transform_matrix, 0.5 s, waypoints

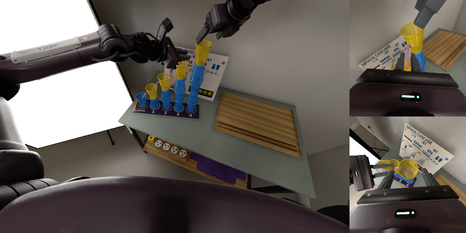R 619 -76 1230, 57 32 -75, 48 -88 0, 77. L 623 4 1156, 60 -70 -38, -80 -50 -33, 16. Base. Camera 128 7 1418, 56 5 -83, 9 -100 0
right matrix: 0.661 0.483 0.575 0.619 0.364 -0.876 0.317 -0.076 0.657 0.000 -0.754 1.230; gripper: 0.077
left matrix: -0.043 -0.799 0.599 0.623 -0.506 -0.499 -0.703 0.004 0.861 -0.334 -0.383 1.156; gripper: 0.016
base: 0.000 0.000 0.000

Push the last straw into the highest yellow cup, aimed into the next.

right matrix: 0.653 0.420 0.630 0.595 0.305 -0.908 0.288 -0.187 0.693 0.004 -0.721 1.114
left matrix: 0.449 -0.553 0.702 0.602 -0.379 -0.829 -0.411 0.149 0.809 -0.082 -0.582 1.093
